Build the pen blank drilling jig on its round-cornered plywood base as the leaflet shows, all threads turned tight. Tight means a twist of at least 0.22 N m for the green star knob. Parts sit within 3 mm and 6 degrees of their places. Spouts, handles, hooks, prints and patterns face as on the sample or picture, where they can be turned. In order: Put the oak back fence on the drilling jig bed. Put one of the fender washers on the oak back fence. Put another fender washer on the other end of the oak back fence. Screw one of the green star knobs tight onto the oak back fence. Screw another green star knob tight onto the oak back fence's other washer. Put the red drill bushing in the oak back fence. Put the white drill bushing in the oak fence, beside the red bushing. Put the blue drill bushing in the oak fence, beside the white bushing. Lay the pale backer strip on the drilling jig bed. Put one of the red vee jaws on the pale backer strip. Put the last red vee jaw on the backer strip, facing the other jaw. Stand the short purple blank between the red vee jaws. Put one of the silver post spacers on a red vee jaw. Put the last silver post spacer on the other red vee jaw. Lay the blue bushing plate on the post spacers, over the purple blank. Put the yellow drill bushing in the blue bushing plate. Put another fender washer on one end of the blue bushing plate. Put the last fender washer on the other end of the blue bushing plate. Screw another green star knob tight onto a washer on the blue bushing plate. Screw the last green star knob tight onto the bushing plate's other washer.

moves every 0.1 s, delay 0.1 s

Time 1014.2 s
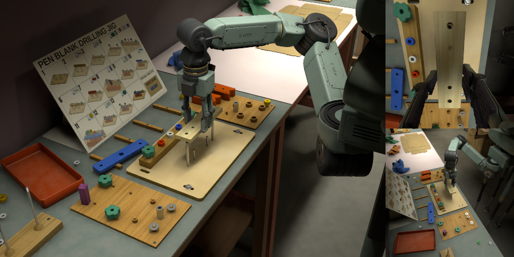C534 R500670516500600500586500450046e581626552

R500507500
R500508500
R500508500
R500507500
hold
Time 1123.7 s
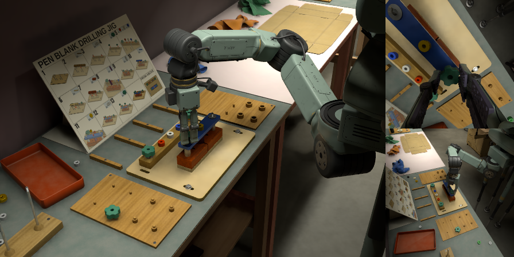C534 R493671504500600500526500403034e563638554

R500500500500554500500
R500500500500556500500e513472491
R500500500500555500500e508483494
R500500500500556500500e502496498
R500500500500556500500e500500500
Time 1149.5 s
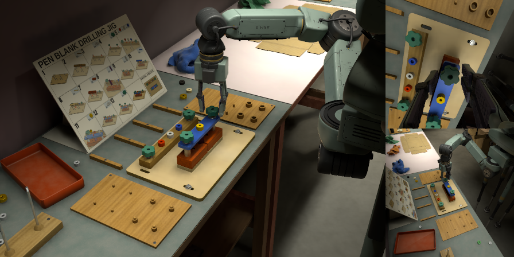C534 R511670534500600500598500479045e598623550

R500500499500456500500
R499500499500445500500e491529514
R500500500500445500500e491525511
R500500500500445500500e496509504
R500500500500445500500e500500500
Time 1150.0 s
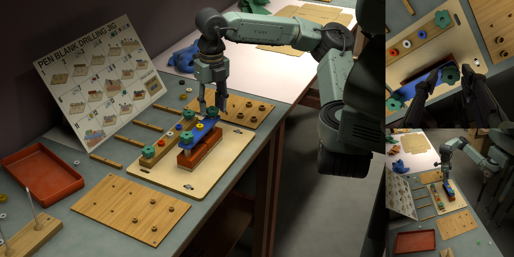C534 R511670534500600500580500559045e595634555

R501500500500444500500e500500500
R500500500500444500500e501499500
R500500500500444500500e500502501
R501500499500445500500e500501500
R500500500500444500500e501498499
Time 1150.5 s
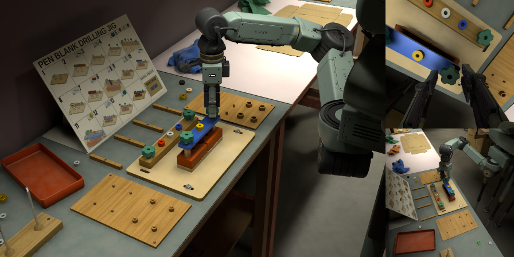C534 R511670534500600500489500599045e595634555

R500500500500443500500e500500500
R501500500500444500500e501500500
R500500500500445500500e500500500
R500500501500445500500e500500500
R500500501500444500500e500500500
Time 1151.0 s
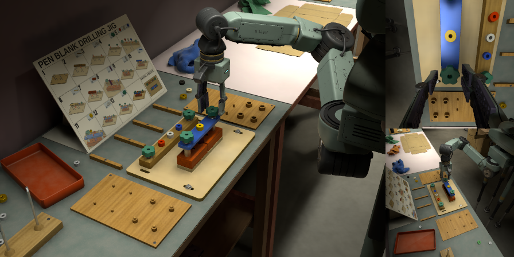C534 R511670534500600500408500540045e595634555

R500500501500444500500e499500500
R500500500500443500500e500498499
R500500500500444500500e499500500
R500500500500444500500e499500500
R500500500500443500500e500499500
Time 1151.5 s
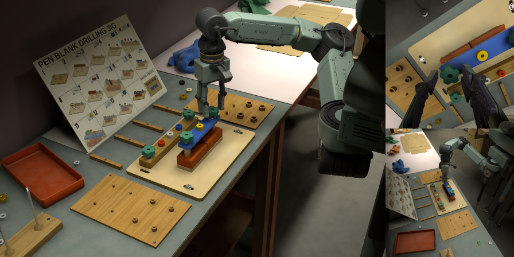C534 R511669534500600500419500441045e595634555

R500500500500443500500e499502501
R500500500500444500500
R499501500500448500500e497506502
R499501500500468500500e502494498
hold
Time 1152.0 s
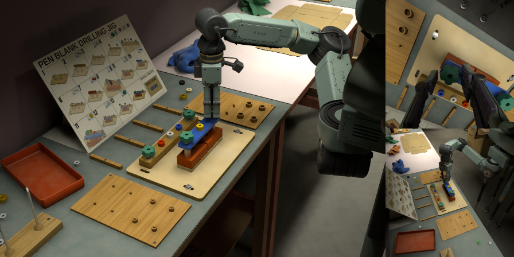C534 R511670534500600500505500400045e594637556

R500500500500498500500
hold
R500500500
R500499500500500500460
R500500500500500500460
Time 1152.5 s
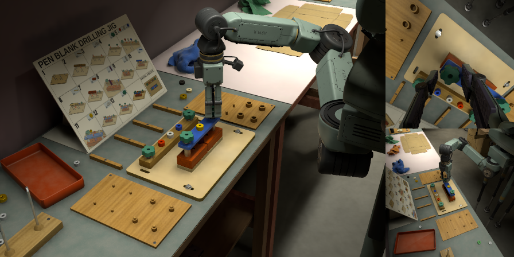C534 R511670534500600500509500400045e594635556

R500500500500500500460
R500500500500500500460
hold
hold
hold
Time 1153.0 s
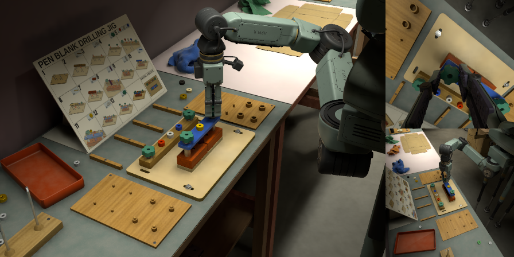C534 R511670534500600500510500400034e594635556

hold
R500500501500504500500
R500500500500524500500
R500500500500545500500
R501500500500554500500e510474488
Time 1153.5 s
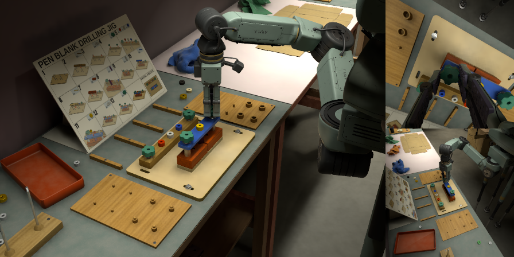C534 R511670534500600500485500401034e595634555

R501500500500555500500
R501500500500556500500e504488493
R500500500500556500500e500499499
R500500500500555500500e499501500
R500500499500556500500e499500500
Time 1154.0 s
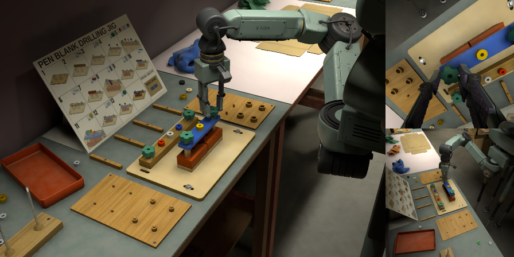C534 R511670534500600500407500462034e598625551

R500500499500556499500e499501501
R500500499500556499500e499500501
R500500499500557499500e499501501
R499500499500557499500e499501501
R499500500500556500500e500496498
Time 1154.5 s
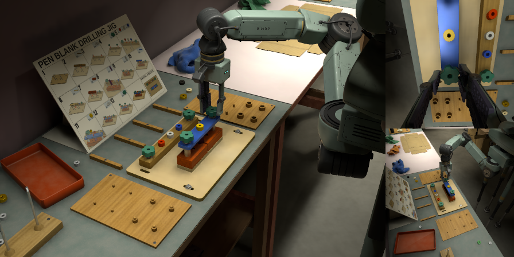C534 R511670534500600500421500561034e598626552

R499500500500557500500e499498499
R499500500500555500500e498503502
R499500500499556500500e499500500
R499500500499557500500e499500500
R499500500500557500500e498504502
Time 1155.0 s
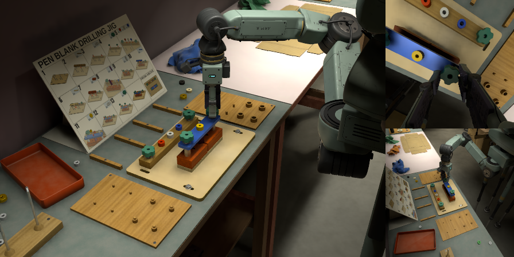C534 R511670534500600500513500599034e598625551

R499500500500556500500e499500500
R499500501499556500500e499500500
R499500501500556500500e500498499
R499500501500556500500e500498499
R499500501500557500500e499503502
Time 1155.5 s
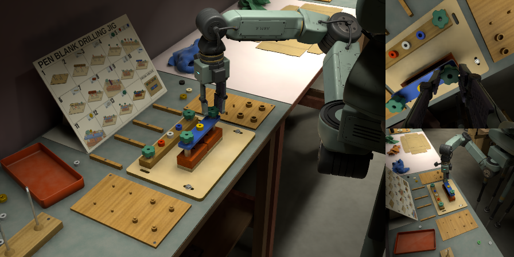C534 R511670534500600500592500538034e598625551

R499500501500553500500e501498499
R499500501500533500500
R500500501500512500500
hold
hold
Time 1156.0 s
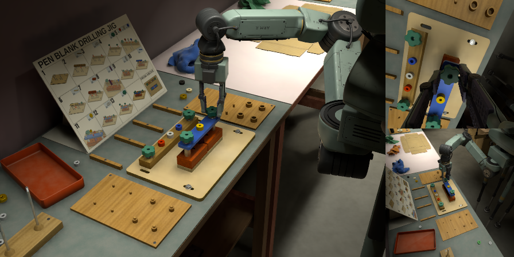C534 R511670534500600500597500478034e598624550

R500500501500499500511
hold
R500500500500500500500
hold
R500500500500496500500
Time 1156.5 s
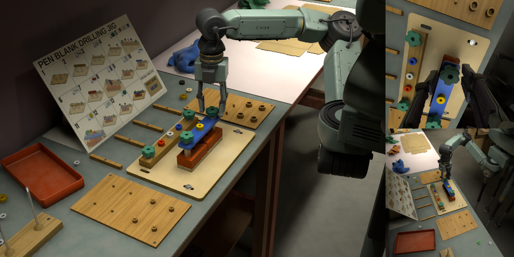C534 R511670534500600500597500478045e598624551

R500500500500476500500
R500500500500456500500
R500500500500447500500
R500500500500444500500
R500500499500444500500e495512505
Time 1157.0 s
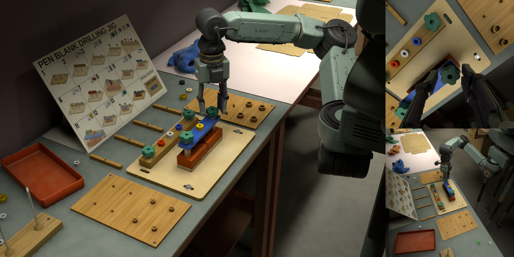C534 R511670534500600500591500542045e596631554

R500500499500445500500e500502501
R500500500500444500500e500501501
R500500500500443500500e501497499
R500500500500443500500e501500500
R501500500500444500500e500501500
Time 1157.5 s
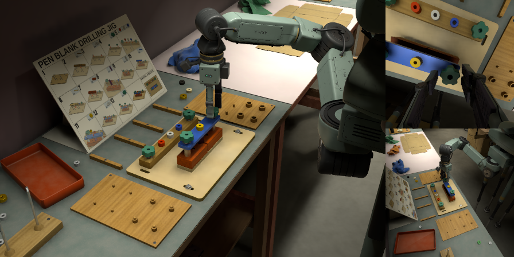C534 R511670534500600500510500600045e595634555

R500500500500444500500e501500500
R500500500500444500500e500500500
R500500500500444500500e501500500
R500500501500444500500e500500500
R501500501500444500500e501500500
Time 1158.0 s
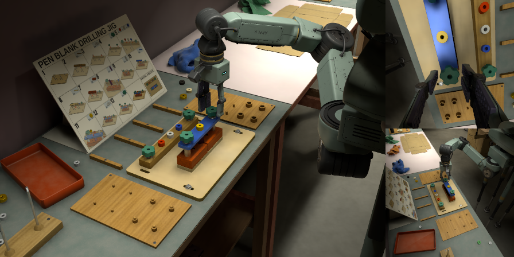C534 R511670534500600500419500558045e595634555

R500500500500444500500e501499500
R500500500500444500500e499500500
R500500500500444500500e500498499
R500500501500443500500e499501500
R500500501500443500500e499500500
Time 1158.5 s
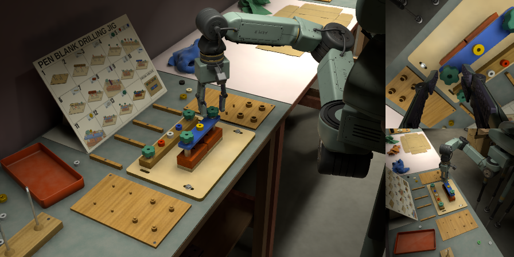C534 R511670534500600500409500459045e595634555

R500500500500444500500e500497499
R500500500500444500500e499502501
R500500500500444500500e494511504
R499500500500448500500e497506502
R499500500500468500500e500497499
